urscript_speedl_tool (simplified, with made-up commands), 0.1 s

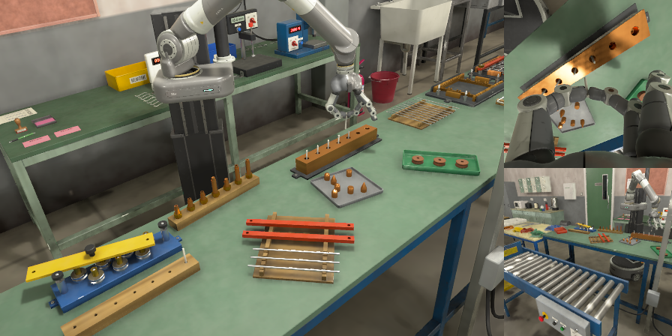R 305 640 1444, 5 100 0, 100 -5 4, 0, tips 0 -14 157, 30 108 170, 0 9 160, -30 95 176. Base. Camera 801, -4 50 87, 100 9 0

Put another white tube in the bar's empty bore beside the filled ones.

speedl(in_tool([0.146, 0.154, 0.074, 0.04, 0.01, -0.12]), a=5)
rq_move(255)
set_thumb([0.000, 0.000, 0.000])
set_index([0.000, 0.000, 0.000])
set_middle([0.000, 0.000, 0.000])
set_ring([0.000, 0.000, 0.000])
set_base([0.000, 0.000, 0.00])
